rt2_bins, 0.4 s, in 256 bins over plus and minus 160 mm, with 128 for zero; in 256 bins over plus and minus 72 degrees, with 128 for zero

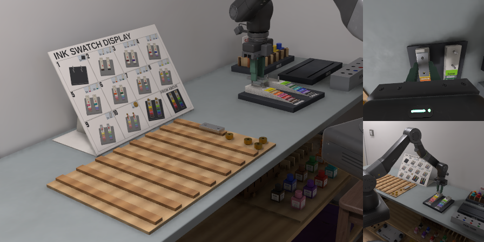R 665 -54 77, 0 0 -100, 29 -96 0, 27. Base. Camera -626 911 566, 82 -43 -37, -48 -88 -4

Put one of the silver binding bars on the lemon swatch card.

0 128 127 118 128 128 128 255 128 128 128
